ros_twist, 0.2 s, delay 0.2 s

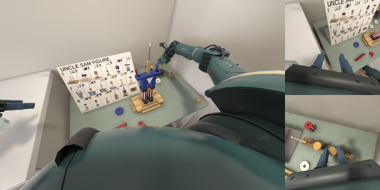R 642 -478 109, 48 22 -85, 43 -90 1, 27. L 466 253 283, 44 -37 -82, -65 -76 0, 45. Base. Head -29 52. Camera 96 -36 574, 54 -30 -78, -48 -88 0

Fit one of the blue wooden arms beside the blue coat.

right_twist: {linear: {x: 0.000, y: -0.002, z: 0.076}, angular: {x: 0.00, y: 0.00, z: 0.00}}
right_gripper: {position: 0.000}
left_twist: {linear: {x: 0.000, y: 0.000, z: 0.000}, angular: {x: 0.00, y: 0.00, z: 0.00}}
left_gripper: {position: 0.045}
cmd_vel: {linear: {x: 0.000, y: 0.000}, angular: {z: 0.00}}
head: {pan: 0.00, tilt: 0.00}
